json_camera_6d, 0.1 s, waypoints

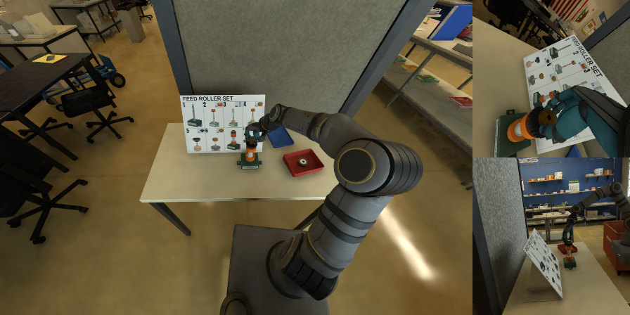R 70 -76 711, 1 62 78, -67 -58 47, 19, tips 10 22 104, 20 55 105, 4 54 104. Base. Camera 1511, 0 -61 -79
{"arm": {"position": [0.070, -0.076, 0.711], "rotation": [-0.745, 0.527, -0.409, -0.667, -0.580, 0.467], "gripper": 0.019, "thumb": [0.010, 0.022, 0.104], "index": [0.020, 0.055, 0.105], "middle": [0.004, 0.054, 0.104]}, "base": [0.000, 0.000, 0.000]}

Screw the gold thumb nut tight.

{"arm": {"position": [0.070, -0.076, 0.710], "rotation": [-0.971, 0.191, -0.144, -0.240, -0.764, 0.599], "gripper": 0.004, "thumb": [0.017, 0.053, 0.090], "index": [0.018, 0.040, 0.100], "middle": [0.005, 0.042, 0.099]}, "base": [0.000, 0.000, 0.000]}
